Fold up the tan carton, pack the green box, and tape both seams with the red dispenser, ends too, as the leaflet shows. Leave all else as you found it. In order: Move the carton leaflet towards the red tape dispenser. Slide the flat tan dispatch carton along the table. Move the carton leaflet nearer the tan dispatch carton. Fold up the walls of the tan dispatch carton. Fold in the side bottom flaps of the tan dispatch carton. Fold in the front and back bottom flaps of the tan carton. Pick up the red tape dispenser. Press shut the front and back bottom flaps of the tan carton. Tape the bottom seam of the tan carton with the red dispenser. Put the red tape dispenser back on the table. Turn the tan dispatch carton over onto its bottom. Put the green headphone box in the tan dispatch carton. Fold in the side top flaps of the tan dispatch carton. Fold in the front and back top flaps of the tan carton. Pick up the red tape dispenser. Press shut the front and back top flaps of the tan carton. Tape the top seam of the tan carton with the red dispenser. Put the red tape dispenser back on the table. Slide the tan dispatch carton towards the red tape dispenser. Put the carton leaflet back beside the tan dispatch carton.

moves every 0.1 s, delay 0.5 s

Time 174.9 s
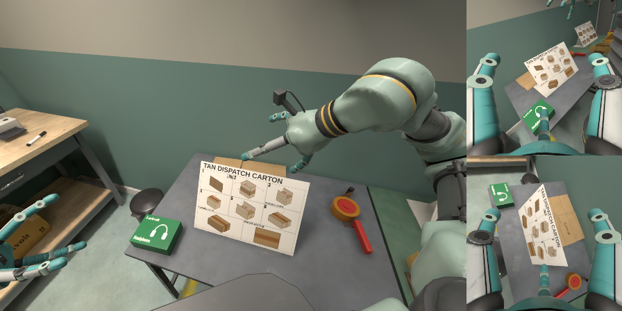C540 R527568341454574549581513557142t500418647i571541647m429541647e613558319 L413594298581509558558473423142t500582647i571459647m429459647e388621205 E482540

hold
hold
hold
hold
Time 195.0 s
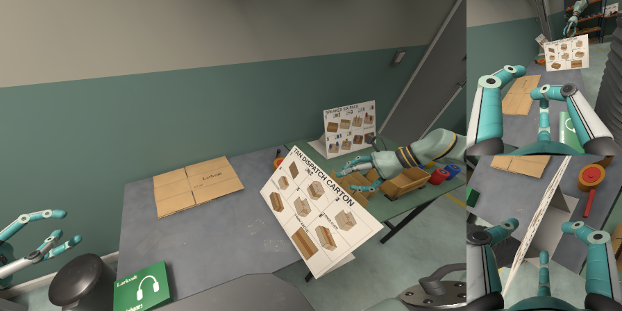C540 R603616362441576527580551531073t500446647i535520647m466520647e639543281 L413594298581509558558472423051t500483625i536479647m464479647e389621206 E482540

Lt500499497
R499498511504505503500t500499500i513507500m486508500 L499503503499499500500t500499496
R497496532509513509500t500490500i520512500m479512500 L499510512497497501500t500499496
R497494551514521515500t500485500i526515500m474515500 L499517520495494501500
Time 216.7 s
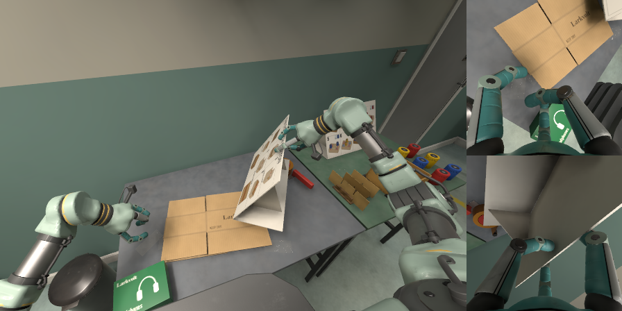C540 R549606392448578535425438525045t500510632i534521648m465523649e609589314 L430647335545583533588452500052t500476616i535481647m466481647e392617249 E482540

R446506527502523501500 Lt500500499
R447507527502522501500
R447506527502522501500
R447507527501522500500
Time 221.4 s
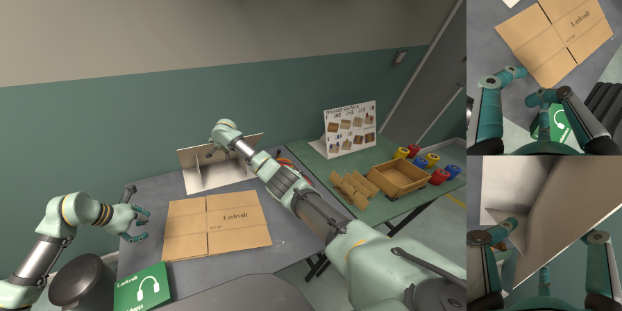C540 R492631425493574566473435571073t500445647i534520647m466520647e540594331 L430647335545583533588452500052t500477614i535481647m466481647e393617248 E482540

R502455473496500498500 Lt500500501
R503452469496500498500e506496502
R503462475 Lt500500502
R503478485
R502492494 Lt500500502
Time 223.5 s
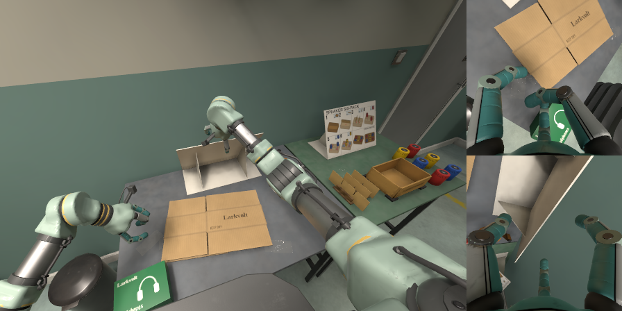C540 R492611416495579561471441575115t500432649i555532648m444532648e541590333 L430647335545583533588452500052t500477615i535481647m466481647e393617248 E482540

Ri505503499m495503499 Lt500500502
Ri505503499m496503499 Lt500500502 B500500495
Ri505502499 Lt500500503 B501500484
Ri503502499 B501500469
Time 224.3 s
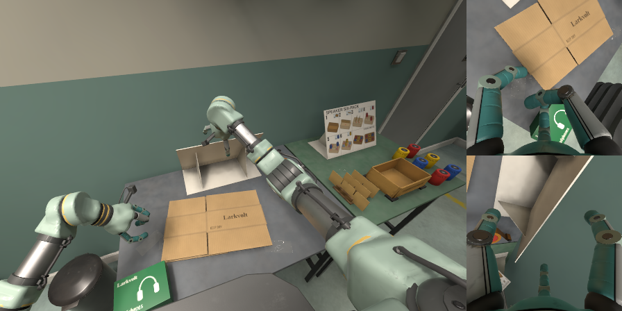C540 R492611416495579561471441575142t500418647i568539647m430540647e541590333 L430647335545583533588452500052t500476614i535481647m466481647e393617248 E482540

Lt500500499 B503500422
B502501422
Lt500501500 B502501426
L501498498t500501501 B503501434
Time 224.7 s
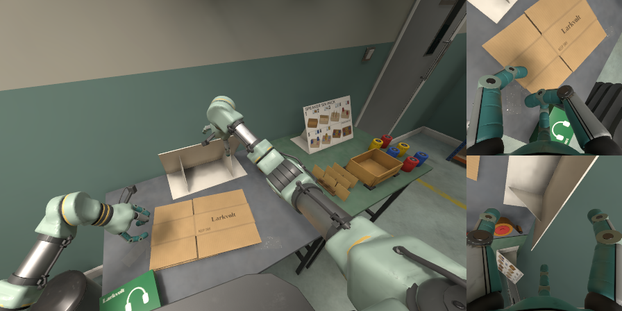C540 R492611416496579561471441575142t500417646i570541646m430541647e541590333 L430647335545583533588452500052t500477616i535481647m466481647e393617249 E482540

B503500444
Lt500500498 B502500457
Lt500499497 B501500471
B500500486
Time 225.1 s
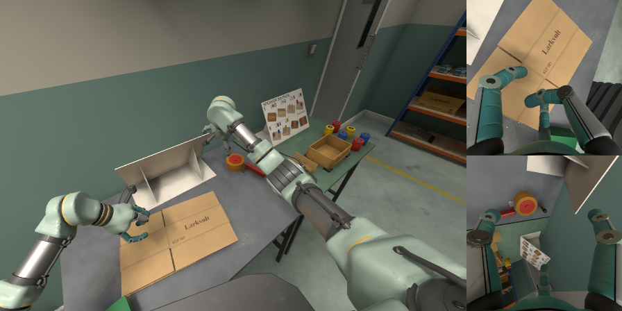C541 R492611416495579561471441575142t500418646i571541646m430541647e541590333 L430647335545583532588452500052t500476615i535481647m466481647e393617248 E482540

hold
Lt500500501
hold
Lt500500502
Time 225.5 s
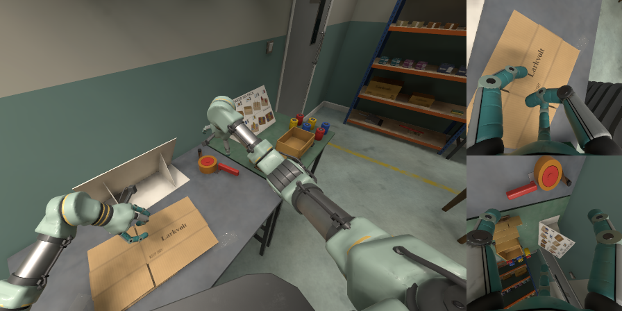C541 R492611416495579561471441575142t500418646i571541646m430541647e541590333 L430647335545583532588452500052t500477616i535481647m466481647e393617248 E482540

Lt500500502
hold
hold
hold
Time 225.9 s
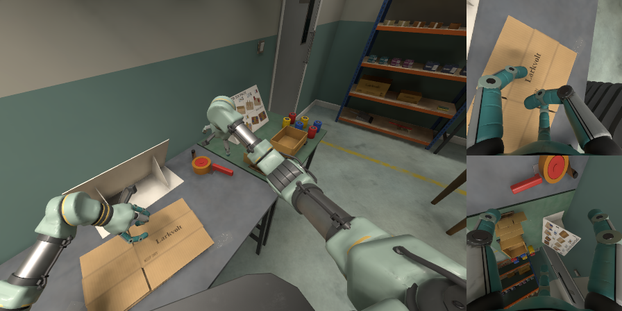C540 R492611416495579561471441575142t500418646i571541646m430541647e541590333 L430647335545583533588452500052t500476613i535481647m466481647e393617248 E482540

Lt500500499
hold
hold
hold
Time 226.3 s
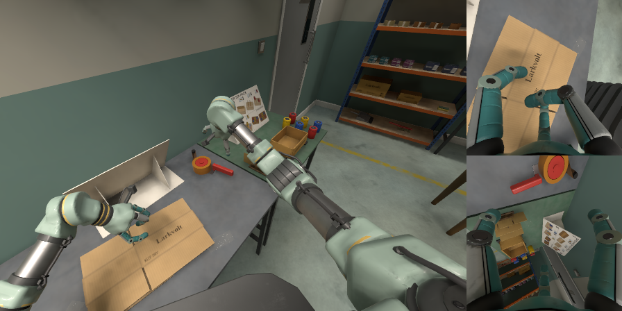C540 R492611416496579561471441575142t500418646i571541646m430541647e541590333 L430647335545583533588452500052t500476616i535481647m466481647e393617248 E482540

R501503498e498502501 L501503499t500501501e501504503
R501511498e498510501 L501511499e501512503
R501521498e498520500 L501521499e501521503
R501528499e498526500 L501528499t500500499e502527502
R501529499e498527500 L501530499t500499498e502528502
R501526499e498525500 L501527499e502527502
R501520498e498522501 L501520499e500524504
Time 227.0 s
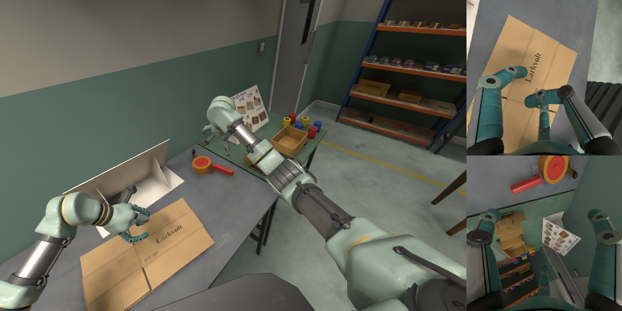C540 R492611416495579561471441575142t500418646i571541646m430541647e541590333 L430647335545583533588452500052t500477615i535481647m466481647e393617248 E482540

Re498513502 Le499516504
Lt500500498
Lt500500497
hold
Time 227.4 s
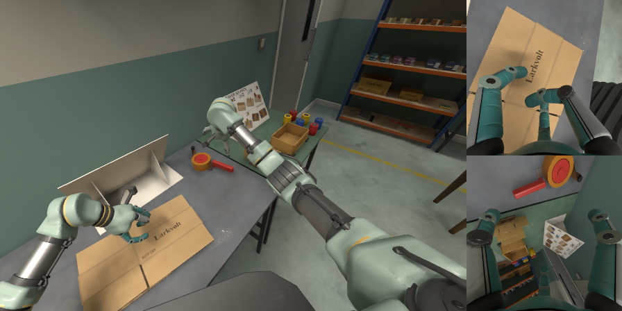C540 R492613416496579561471441575142t500418646i571541646m430541647e541591333 L430649335545583532588452500052t500477615i535481647m466481647e393617248 E482540

hold
hold
R496488492503491494500 L492502495499499501500t500500501
R490477486505481488500 L483504491497498502500
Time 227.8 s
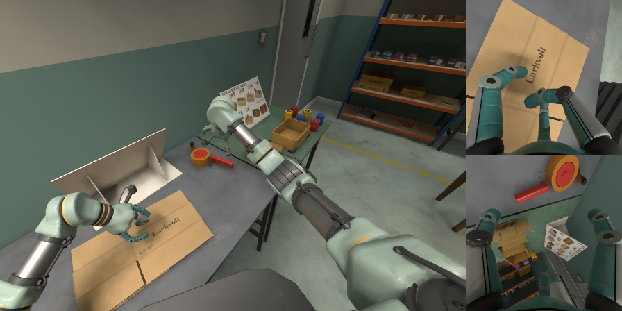C541 R492611416496579561471441575142t500418646i571541646m430541647e541590333 L430647335545583533588452500052t500476614i535481647m466481647e393617248 E482540

R485469480507474483500 L475505487496497503500t500500502
R484469479508473481500 L473504486495497503500
R484474479508473481500 L473504485495496503500t500500502
R484478479508472482500 L473504485495496502500t500501503
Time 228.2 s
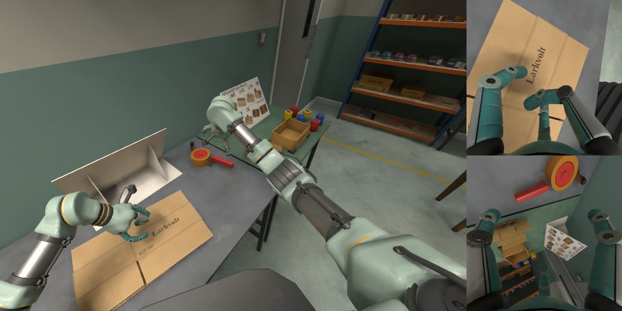C540 R492611416495579561471441575142t500418646i571541646m430541647e541590333 L430647335545583533588452500052t500476611i535481647m466481647e393617249 E482540

R484483480507472482500 L474503485496495501500e492496490
R484487480507472482500 L474502485496495501500
R484491480508473482500 L474502484496494501500t500500501
R485495479508473482500 L474502484496494501500
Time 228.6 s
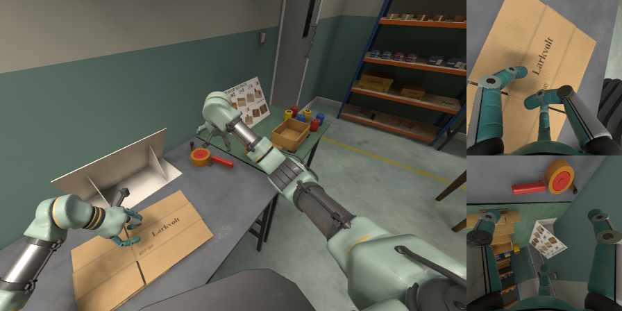C540 R487603411493576565444443560142t500418646i571541646m430541647e542589334 L423649332542585531589455504052t500476613i535481647m466481647e389615245 E482540

R485499479508473482500 L475501483496494500500t500500499
R485502480507472482500 L475501483496494500500
R485507480507472482500 L476500482496494499500t500500499
R485510480508472482500 L476500482497493499500t500500499e494496487
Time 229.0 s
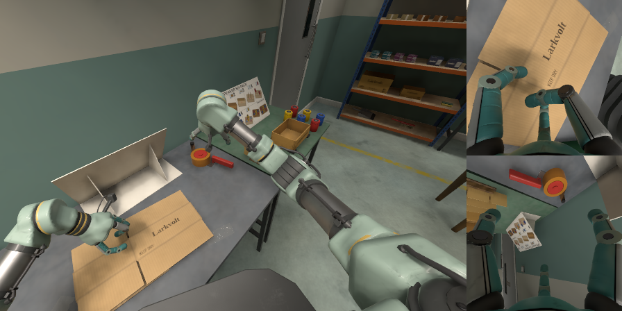C540 R481596404486572568416455531142t500418646i571541646m430541647e544587335 L413650327539588528589456511052t500477616i535481647m466481647e386613241 E482540

R484515480508473482500 L476500481497493499500t500500497e494497486
R485519480508473482500 L477500481497493499500e495497486
R485523480507473482500 L476500480497493498500t500500497
R485527480507472482500 L477499480497492498500t500500498
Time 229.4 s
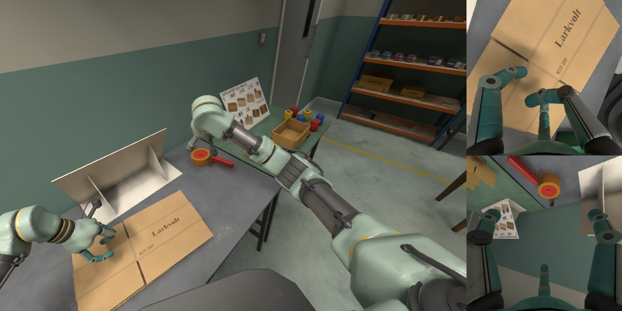C540 R475596398479569570404474497142t500418646i571541646m430541647e547587336 L404651321537589526588457520052t500477615i535481647m466481647e382610236 E482540

R484531480507472482500 L477500479497492497500
R485535481508472482500 L478499478498492497500
R485538481508472482500 L479500477498492497500t500500501
R485542481508472482500 L479499477498491497500
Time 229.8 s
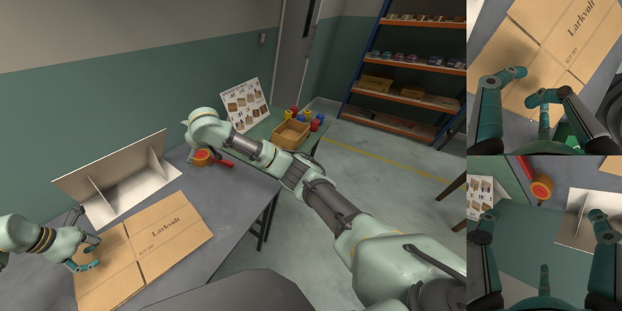C540 R469601391471568568407497464142t500418646i571541646m430541647e549588336 L395652315536590526586457529052t500477613i535481647m466481647e379609230 E482540

R485547480508473482500 L480499476498491496500t500500502e498499481
R484551480508473482500 L480499476499491496500t500500502
R484555480508472482500 L482501474499490495500t500500502
R485554482507473483500 L484500475499491496500t500500503
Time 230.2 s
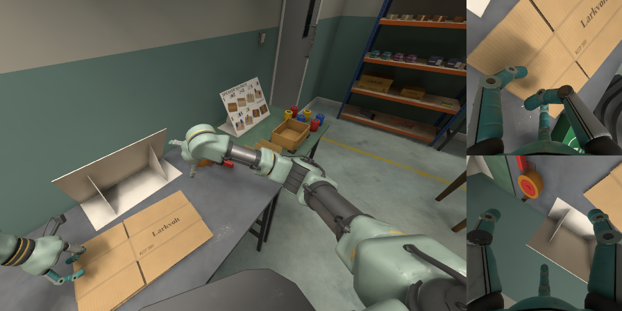C540 R463611384464569563426521436142t500418646i571541646m430541647e551590335 L387652308537589526581455538052t500477611i535481647m466481647e377607223 E482540

R491539487505481488500 L490500482499493497500t500500503
R496519493
hold
R501499499 L501498500500500500500
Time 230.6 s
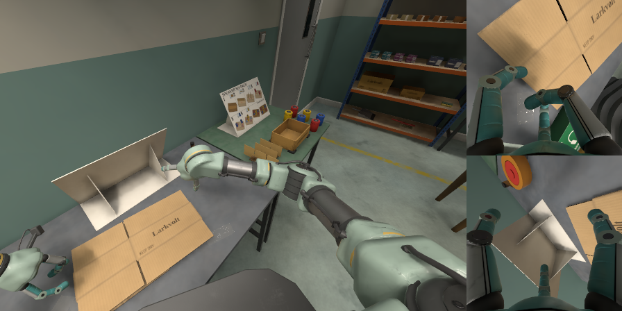C540 R457628378460571557457541419142t500418646i571541646m430541647e550593333 L380652300538588529574453547052t500477613i535481647m466481647e376606215 E482540

Lt500500499
Lt500500498
hold
hold
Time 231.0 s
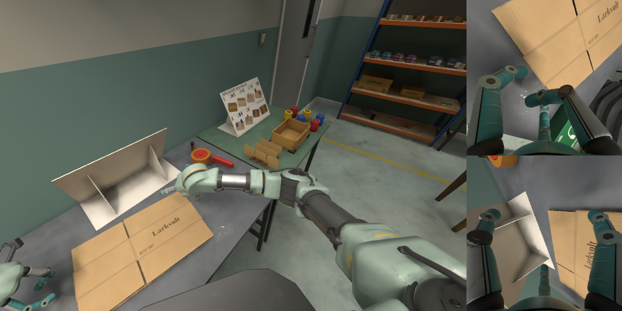C540 R453643373458574552486551415142t500418646i571541646m430541647e547596332 L375653294539587531568450554052t500477616i535481647m466481647e376605209 E482540

L502499499t500500497
hold
Lt500500497
hold
hold
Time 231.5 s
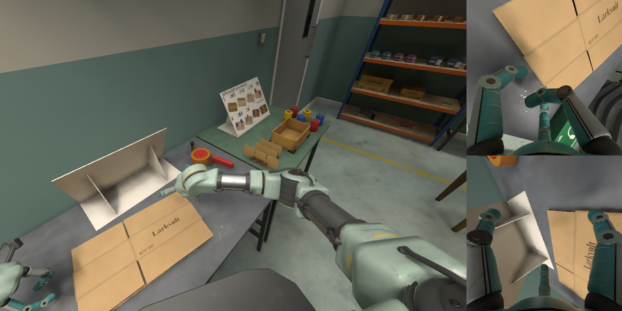C540 R452643373458574552486551415142t500418646i571541646m430541647e547597331 L375653294539587531568450554052t500477615i535481647m466481647e376605209 E482540

hold
Lt500500501 E502501
E519509
Lt500500502 E546522
Lt500500502 E572534
Lt500500503 E581539
E566531
Lt500500503
hold
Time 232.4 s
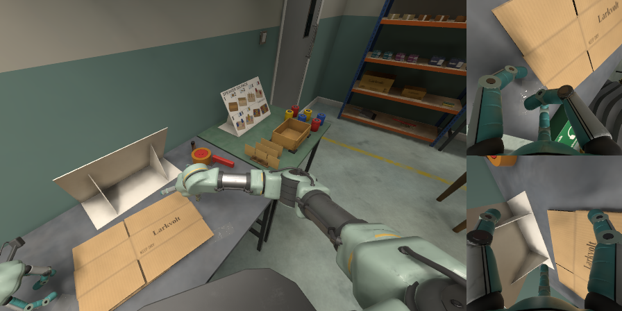C541 R454643374459574553484551416142t500418646i571541646m430541647e549596331 L376653295539587531568450553052t500477612i535481647m466481647e376605210 E483540

Lt500500501
Lt500500499
hold
hold
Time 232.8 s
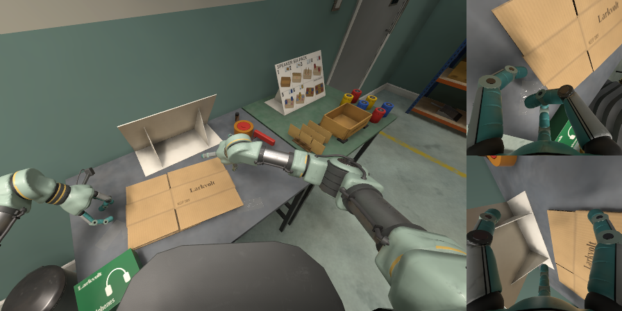C549 R498640383476574562461551424142t500418646i571541646m430541647e576594315 L400650331547587518581450531052t500477615i535481647m466481647e375602250 E499548

R501501499 L502501499t500500499
R500514498 L503514499t500500497
R499529498 L505529500
R498540498 L505540500t500500497
R498541498 L506541501t500500498e519521505
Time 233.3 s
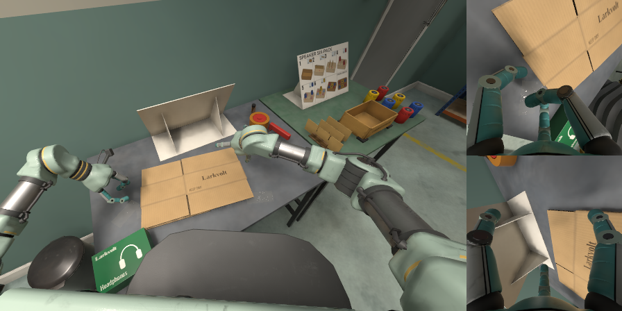C550 R507640384479574564456551426142t500418646i571541646m430541647e581593311 L407650338548587515583450526052t500477616i535481647m466481647e377602258 E503550

R496528497 L507528501
R492514495 L509514501
R489502495 L509502501t500500501
R489501494i500502500 L510502501500500499500i500498500m499498500
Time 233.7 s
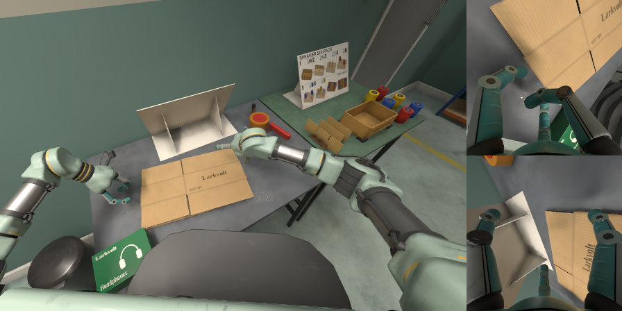C550 R507644384480574564456551426142t500418646i571541646m430541647e580595310 L407654338548587515583450526052t500477613i535481647m466481647e378603258 E503550

R491498496i499505500 L507501500502500493500t500500502i500497501m498496501
R493496497i497508500 L503501499504500486500t500500502i500497501m497495501
R495493497i495511500 L501501497506500480500t500500503m498497502
R495491497 L500501497506500478500i502500502m498499502
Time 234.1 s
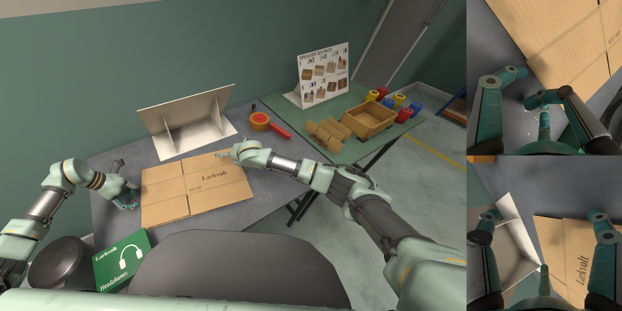C550 R505655383480574564456551426142t500418646i571540646m430541647e576601308 L409665339548587515583450526051t500477611i534481646m466482646e383609259 E503550

R495490497i490508502 L500501497507500478500t500500503i504502502m498501503
R494490497i485506503 L500501497507500478500
R494490496 L501501498507500478500
R494490496i485505503 L503500499507500479500i501502499m499502499
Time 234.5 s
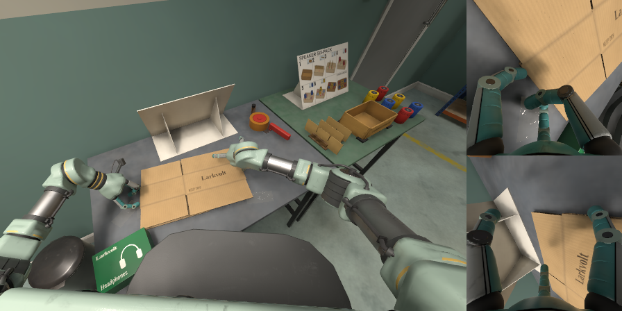C550 R503655383480574564457552426142t500418646i575538646m430541647e574601309 L410665340552583517580445525053t500477613i533479646m466479646e383610259 E503550

R496487498 L508500500505500484500t500500499i501502498m497503498
R499483500499501503500 L512499500i501504497m497504497
R502479501 L516498500502499496500i502505498m496506498
R505478501499500503500 L518497500t500500499i502506500m496507500
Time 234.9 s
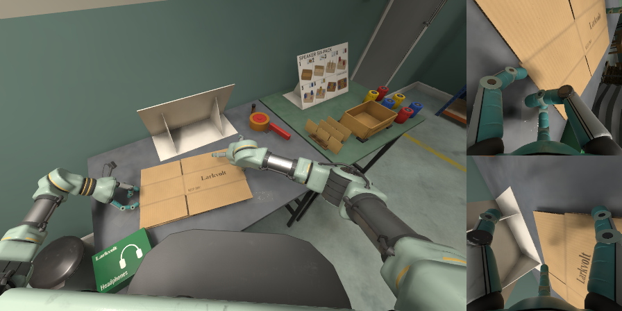C550 R502653383481574564458553426142t500418646i576541645m430541647e574600309 L408664339571567522564426520052t500477617i534479647m467479647e385611259 E503550

R508475502 L523497501501498498500t500500497i502507503m497507502e512513495
R511472504499499503500 L527496502i499509502m501508502
R512469505499499503500 L532497503501498498500t500500497i498510502m504508502
R513469506499498503500 L534497503500498499500
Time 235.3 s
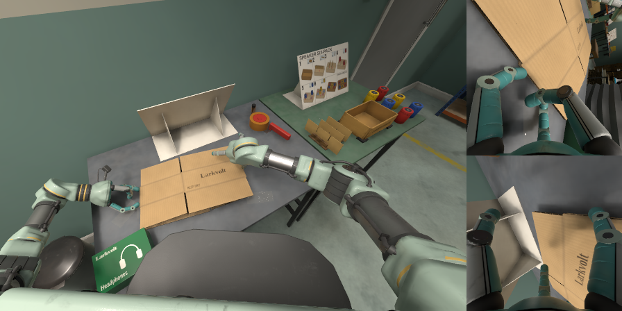C550 R503649383481574564458553426142t500418646i573539646m430541647e575599309 L409664339581552526549415516053t500476616i534479645m466479645e387613261 E503550

R512467506499498503500 L539497504500497499500
R512465506499498503500 L543496504500496499500
R510463505498499505500 L545497504501496498500e524520494
R509463505496502508500 L544496505501497498500t500500502i501491498m498491498e524519496
